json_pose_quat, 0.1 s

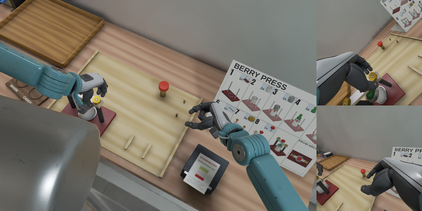R 468 -101 225, -15 73 -67, 98 19 0, 15, tips 15 25 125, 15 68 126, 7 44 74. L 395 200 182, -1 0 -100, -100 6 1, 35, tips 15 -22 125, 21 -72 125, 4 -72 125. Camera 50 -179 960, 47 21 -86, 49 -87 5
{"right": {"position": [0.468, -0.101, 0.225], "rotation": [0.316, -0.579, -0.705, -0.259], "gripper": 0.015, "thumb": [0.015, 0.025, 0.125], "index": [0.015, 0.068, 0.126], "middle": [0.007, 0.044, 0.074]}, "left": {"position": [0.395, 0.200, 0.182], "rotation": [0.004, 0.686, -0.727, -0.001], "gripper": 0.035, "thumb": [0.015, -0.022, 0.125], "index": [0.021, -0.072, 0.125], "middle": [0.004, -0.072, 0.125]}}

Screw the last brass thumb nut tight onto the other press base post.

{"right": {"gripper": 0.016, "thumb": [0.015, 0.026, 0.125], "middle": [0.006, 0.044, 0.074]}, "left": {"position": [0.397, 0.200, 0.182], "rotation": [0.000, 0.837, -0.547, -0.002], "index": [0.021, -0.073, 0.126], "middle": [0.004, -0.071, 0.125]}}
